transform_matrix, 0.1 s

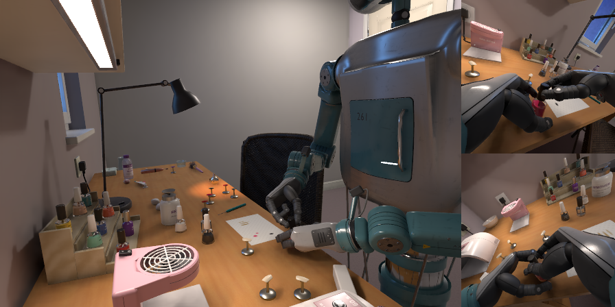R 382 2 62, 8 89 -45, 94 -21 -26, 4, tips 16 33 124, 16 59 125, 7 45 63. L 378 -2 20, 0 -88 -47, -100 0 1, 30, tips 15 -16 124, 16 -77 126, 6 -44 74. Camera 668 566 339, -25 -95 -17, -96 26 -5
right matrix: 0.327 0.942 0.076 0.382 0.400 -0.211 0.892 0.002 0.857 -0.261 -0.445 0.062; gripper: 0.004; thumb: 0.016 0.033 0.124; index: 0.016 0.059 0.125; middle: 0.007 0.045 0.063
left matrix: 0.008 -1.000 -0.001 0.378 -0.470 -0.003 -0.883 -0.002 0.883 0.007 -0.470 0.020; gripper: 0.030; thumb: 0.015 -0.016 0.124; index: 0.016 -0.077 0.126; middle: 0.006 -0.044 0.074

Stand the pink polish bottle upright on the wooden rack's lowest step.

right matrix: 0.301 0.949 0.090 0.382 0.425 -0.218 0.879 0.002 0.854 -0.226 -0.469 0.063; gripper: 0.000; thumb: 0.018 0.053 0.117; index: 0.019 0.040 0.117
left matrix: 0.008 -1.000 -0.001 0.378 -0.470 -0.003 -0.883 -0.001 0.882 0.007 -0.470 0.020; thumb: 0.016 -0.016 0.124; index: 0.015 -0.077 0.126; middle: 0.006 -0.044 0.075
